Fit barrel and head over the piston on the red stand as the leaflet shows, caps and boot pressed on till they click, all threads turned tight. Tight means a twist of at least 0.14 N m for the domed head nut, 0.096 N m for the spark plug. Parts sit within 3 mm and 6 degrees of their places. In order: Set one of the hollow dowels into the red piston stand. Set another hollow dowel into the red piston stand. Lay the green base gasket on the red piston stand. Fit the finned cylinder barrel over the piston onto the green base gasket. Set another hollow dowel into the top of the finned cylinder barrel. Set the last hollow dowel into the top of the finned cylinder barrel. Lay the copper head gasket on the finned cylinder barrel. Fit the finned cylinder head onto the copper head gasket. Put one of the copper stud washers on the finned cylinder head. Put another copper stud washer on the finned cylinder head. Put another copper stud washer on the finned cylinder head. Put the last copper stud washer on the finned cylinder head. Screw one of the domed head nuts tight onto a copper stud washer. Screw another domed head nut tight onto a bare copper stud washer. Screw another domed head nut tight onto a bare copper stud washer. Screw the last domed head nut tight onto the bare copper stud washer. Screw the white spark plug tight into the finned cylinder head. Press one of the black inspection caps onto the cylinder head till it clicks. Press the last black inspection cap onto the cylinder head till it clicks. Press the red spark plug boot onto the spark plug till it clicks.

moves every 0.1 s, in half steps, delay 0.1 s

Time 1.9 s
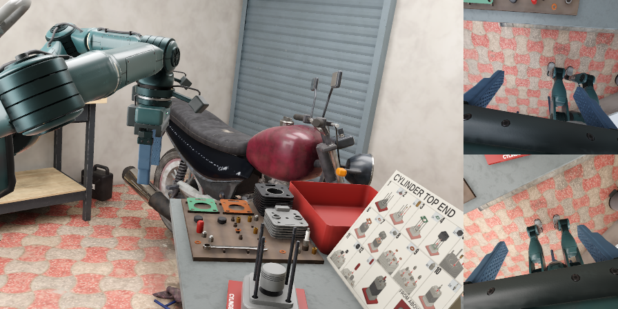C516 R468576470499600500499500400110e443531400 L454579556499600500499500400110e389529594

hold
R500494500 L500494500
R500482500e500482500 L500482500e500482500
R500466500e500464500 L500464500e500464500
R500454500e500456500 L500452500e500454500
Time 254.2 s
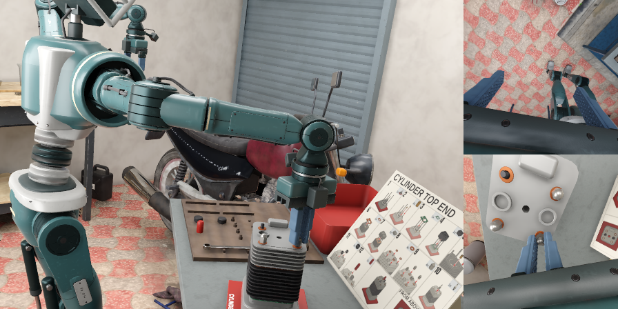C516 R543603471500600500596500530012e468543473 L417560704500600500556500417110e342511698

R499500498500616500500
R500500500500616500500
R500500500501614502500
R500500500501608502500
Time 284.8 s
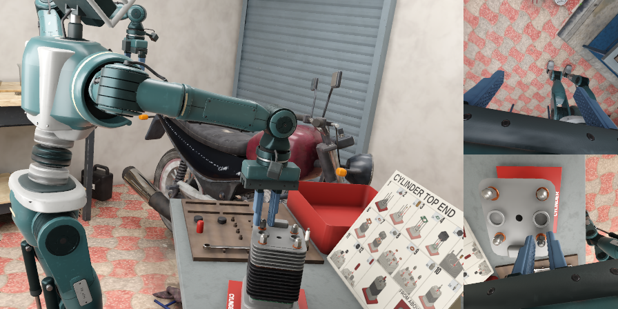C516 R527603488500600500402500480019e455538468 L417560704500600500556500417110e342511698

R498500501500514500500e499506498
R498500501500550500500
R496500501500588500500
R496500501500606500500
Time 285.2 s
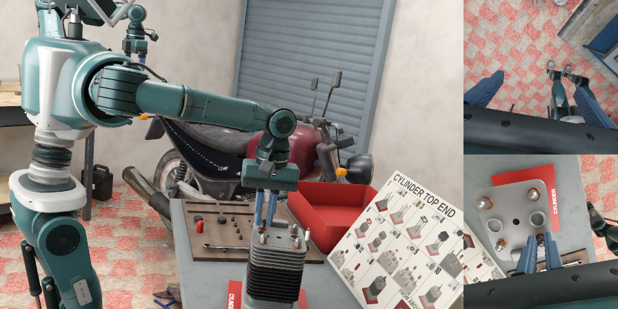C516 R527603488500600500401500517013e454537468 L417560704500600500556500417110e342511698

R496500501500610500500e497498500
R497500502500610500500
R497500502500608500500
R498500504500608500500
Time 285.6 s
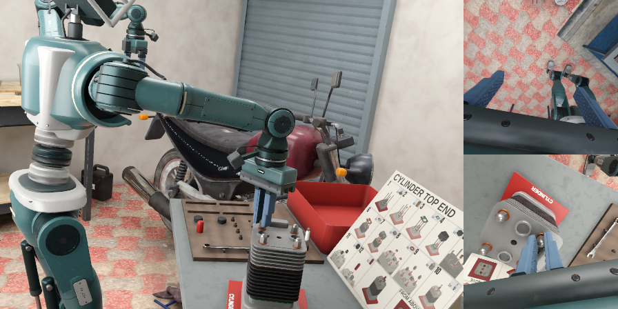C516 R526603488500600500446500584012e454536468 L417561704499600500556500417110e342511698

R498500504500608500500e500500500
R498500504500610500500
R500500503500602500500
R500500503500564500500
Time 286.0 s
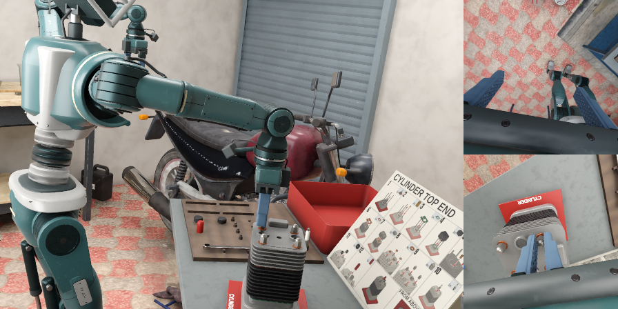C516 R526603489500600499523501597012e454535469 L417561704499600500556500417110e342511698

hold
hold
hold
R499500498500454500510
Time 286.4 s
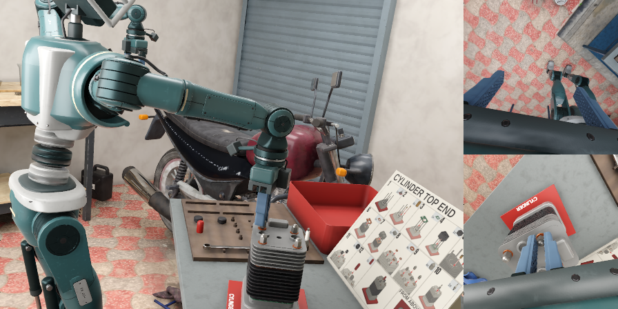C516 R526603489500600499532501595012e454535469 L417561704499600500556500417110e342511698

R498500497500408500507
R499500496500390500500e498512497
R502498496500388500500
R503500498500390500500
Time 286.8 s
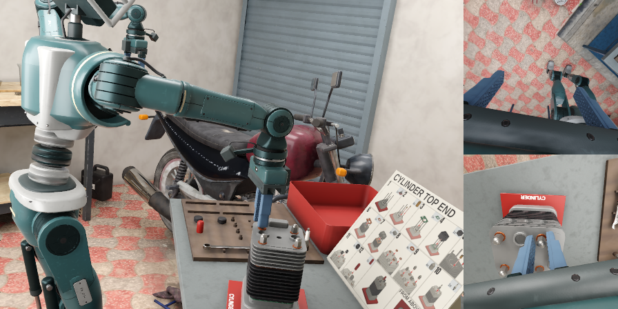C516 R526602488500600500457500590019e454536468 L417560704500600500556500417110e342511698

R503500498500390500500
R503500498500390500500
R503500498500388500500e502510499
R503500498498390501500
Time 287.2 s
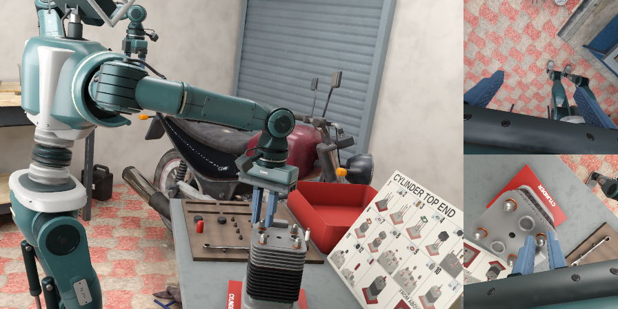C516 R526603488500600500404500529019e454537468 L417561704499600500556500417110e342511698

R504500499500398500500
R503500500500436500500
R500500500500476500500
hold
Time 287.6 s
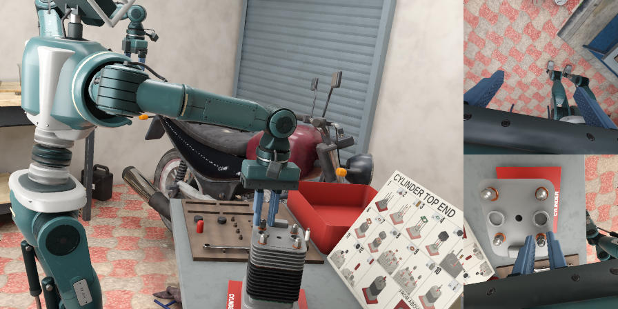C516 R527603488500600500402500480019e455538468 L417561704500600500556500417110e342511698

hold
R500500500500506500481
R500500500500516500500
R497500500500550500500e499506498
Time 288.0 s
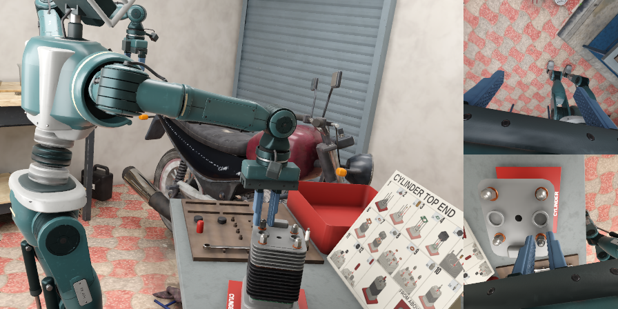C516 R527603488500600500401500485014e455538468 L417561704500600500556500417110e342511698

R496500501500588500500
R496500501500604500500
R496500501500610500500
R497500502500608500500
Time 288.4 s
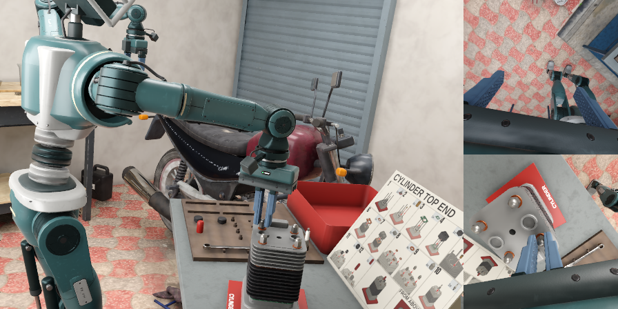C516 R526603488500600500416500555012e454537468 L417561704499600500556500417110e342511698

R497500502500610500500e497500500
R497500502500608500500
R498500504500610500500
R498500504500608500500
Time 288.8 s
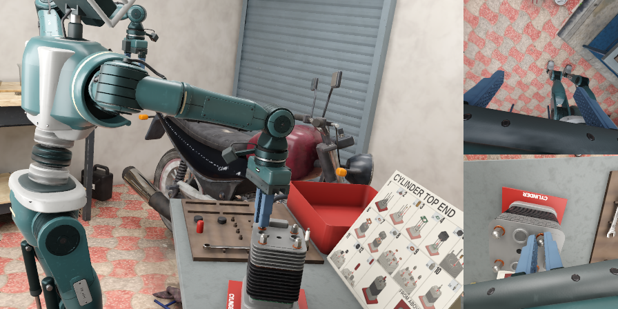C516 R526603488500600500474500596012e454537468 L417561704499600500556500417110e342511698

R500500503500600500500
R500500503500564500500
hold
hold
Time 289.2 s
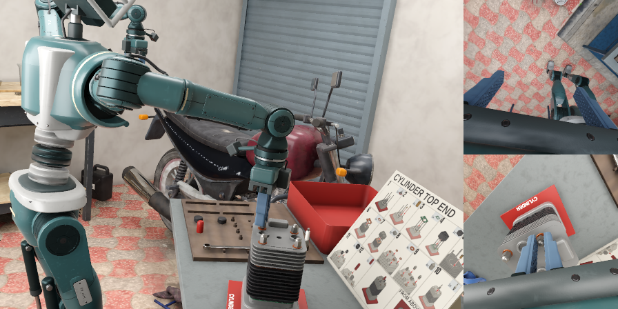C516 R526603489499600500532501595012e454535469 L417561704499600500556500417110e342511698

R500500500500500500500
R500500500500492500510
R499500498500454500507e495510496
R498500497500412500500
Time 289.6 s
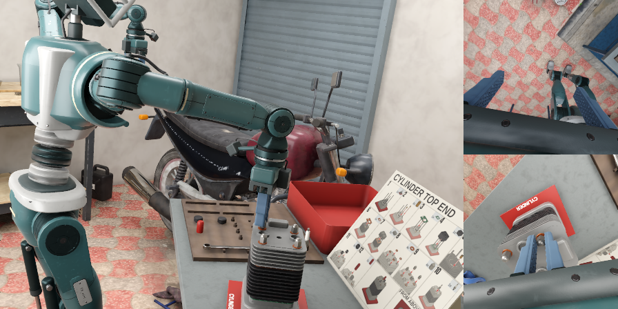C516 R526603489499600499525501597019e455535469 L417561704500600500556500417110e342511698

R500500497500394500500
R502500496500390500500
R502500496500388500500e499508498
R502500496500388500500
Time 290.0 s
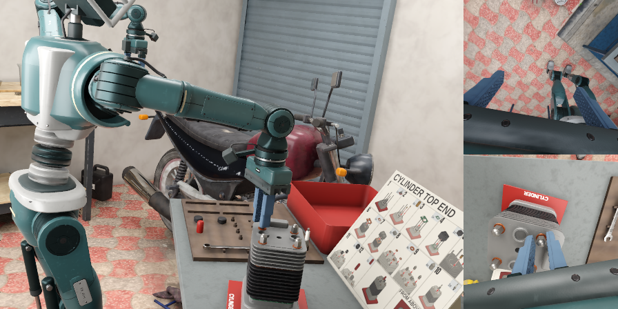C516 R526603488500600500448500586019e454536469 L417561704500600500556500417110e342511698

R503500498500390500500
R503500498500390500500
R504500499500390500500e504510499
R504500499500398500500
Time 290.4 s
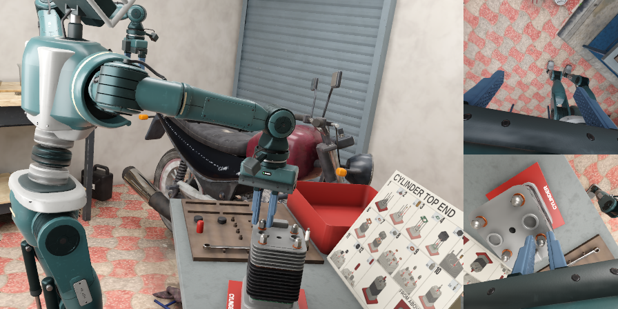C516 R527603488500600500400500509019e454538468 L417560704500600500556500417110e342511698

R503500500500436500500
R500500500498476501500
hold
R500500500500500500500
